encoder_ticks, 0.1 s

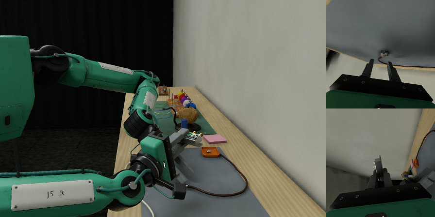R joints 74 2 -95 70 39 33 128, 603 291 192, 1 97 26, 0 26 -97, 16. L joints 35 73 -58 129 16 -66 -101, 552 377 37, 76 14 -64, -19 98 0, 41. Torso joints 571. Camera 991 -253 441, -62 74 -26, 77 64 0
2885,2072,966,2841,2493,2420,3502,16,2449,2876,1391,3514,2230,1303,894,41,571

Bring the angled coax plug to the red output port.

2885,2071,966,2841,2493,2420,3502,0,2448,2879,1390,3512,2231,1312,892,36,571
